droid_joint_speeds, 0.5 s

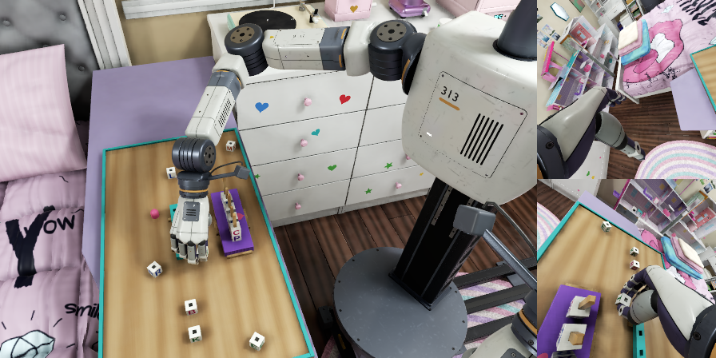R joints 68 62 -85 96 89 -41 -18, 563 -269 790, 0 0 -100, 68 73 0, 18, tips 15 30 124, 21 62 125, 4 63 125, -13 57 122, -27 59 109. L joints 85 50 -54 105 65 -98 45, 576 244 1093, 0 0 -100, -100 0 0, 96, tips 15 12 123, 21 -106 124, 4 -106 125, -13 -107 122, -28 -104 102. Torso joints 627. Base. Camera 779 212 1546, -45 -53 -72, -77 64 1

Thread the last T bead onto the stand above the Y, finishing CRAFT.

[0.23, 0.12, 0.11, 0.39, -0.61, -0.35, 1.24, 0.97, 0.000, -0.001, 0.001, 0.001, -0.002, 0.000, 0.000, -0.002, 0.000, 0.000, -0.003, 0.000, 0.000, -0.003, 0.000, 0.00, 0.00, 0.00, 0.00, 0.00, 0.00, 0.00, 0.00, 0.000, 0.000, 0.000, 0.000, 0.000, 0.000, 0.000, 0.000, 0.000, 0.000, 0.000, 0.000, 0.000, 0.000, 0.000, 0.001, 0.000, 0.000, 0.000]
